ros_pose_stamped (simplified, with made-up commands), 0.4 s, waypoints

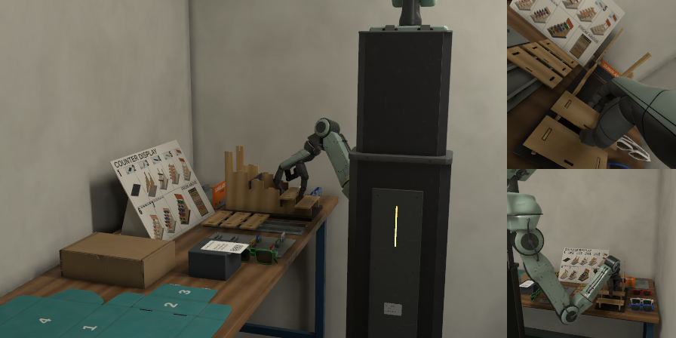R 373 420 79, 0 0 -100, 2 100 0, 48, tips 19 23 149, 31 90 150, 8 90 150, -14 51 67. Base. Camera -1828 -140 656, 93 30 -21, 30 -95 -1
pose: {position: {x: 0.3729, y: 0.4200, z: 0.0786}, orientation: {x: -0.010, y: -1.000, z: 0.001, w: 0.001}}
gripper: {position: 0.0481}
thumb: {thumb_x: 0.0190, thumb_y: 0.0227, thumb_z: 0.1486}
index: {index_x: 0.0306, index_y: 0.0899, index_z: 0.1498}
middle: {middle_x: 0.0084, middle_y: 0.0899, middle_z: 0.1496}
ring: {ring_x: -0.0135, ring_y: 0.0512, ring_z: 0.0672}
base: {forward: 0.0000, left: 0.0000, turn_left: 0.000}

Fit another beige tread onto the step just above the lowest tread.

pose: {position: {x: 0.3728, y: 0.4201, z: 0.0785}, orientation: {x: -0.010, y: -1.000, z: 0.001, w: 0.001}}
gripper: {position: 0.0550}
thumb: {thumb_x: 0.0189, thumb_y: 0.0178, thumb_z: 0.1486}
index: {index_x: 0.0308, index_y: 0.0945, index_z: 0.1499}
middle: {middle_x: 0.0085, middle_y: 0.0946, middle_z: 0.1498}
ring: {ring_x: -0.0135, ring_y: 0.0512, ring_z: 0.0671}
base: {forward: -0.0001, left: 0.0000, turn_left: 0.000}
